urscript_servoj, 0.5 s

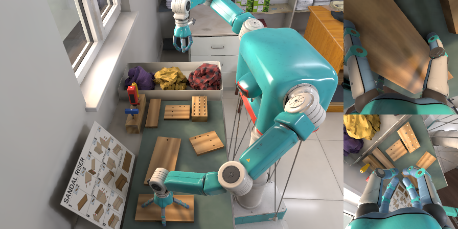R joints 96 83 -70 118 -65 97 148, 366 -301 441, -1 0 -100, 0 100 0, 18, tips 0 -16 123, 15 0 123, 0 16 123, -16 0 123. L joints 52 36 -64 55 -111 71 -71, 534 308 25, -1 1 -100, -15 -99 -1, 126, tips 0 72 123, 96 0 109, 0 -71 124, -96 0 109. Torso joints 566. Base. Camera 483 872 1090, -2 -73 -68, -99 9 -7
servoj([1.6802, 1.4415, -1.2277, 2.0603, -1.1391, 1.6875, 2.5827]) # right
rq_move(219) # right
set_thumb([0.000, -0.016, 0.123]) # right
set_index([0.015, 0.000, 0.123]) # right
set_middle([0.000, 0.016, 0.123]) # right
set_ring([-0.016, 0.000, 0.123]) # right
servoj([0.9087, 0.6294, -1.1091, 0.9636, -1.9354, 1.2372, -1.2403]) # left
rq_move(0) # left
set_thumb([0.000, 0.072, 0.123]) # left
set_index([0.096, 0.000, 0.109]) # left
set_middle([0.000, -0.071, 0.124]) # left
set_ring([-0.096, 0.000, 0.109]) # left
set_torso([0.566])
set_base([0.000, 0.000, 0.0000])

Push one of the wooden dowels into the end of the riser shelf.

servoj([1.6805, 1.4402, -1.2279, 2.0594, -1.1392, 1.6878, 2.5832]) # right
set_index([0.016, 0.000, 0.123]) # right
servoj([0.9090, 0.6278, -1.1090, 0.9596, -1.9349, 1.2353, -1.2426]) # left
rq_move(91) # left
set_thumb([0.000, 0.044, 0.127]) # left
set_index([0.093, 0.000, 0.111]) # left
set_middle([0.000, -0.032, 0.126]) # left
set_ring([-0.092, 0.000, 0.112]) # left
set_base([0.000, 0.000, 0.0003])
